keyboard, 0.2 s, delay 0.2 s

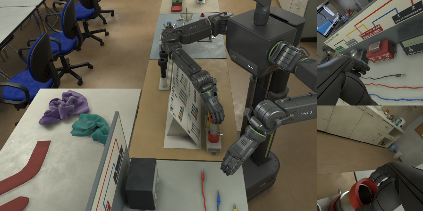R 197 949 935, 0 100 0, 57 0 -82, 51, tips 12 7 104, 17 71 105, 3 70 106, -11 64 103, -23 66 92. L 196 785 562, 0 100 0, 87 0 50, 81, tips 13 10 103, 18 -89 104, 3 -90 105, -11 -90 102, -24 -88 86. Base. Camera 1140, -5 67 74, 100 8 0

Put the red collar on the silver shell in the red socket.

R> f18 x15
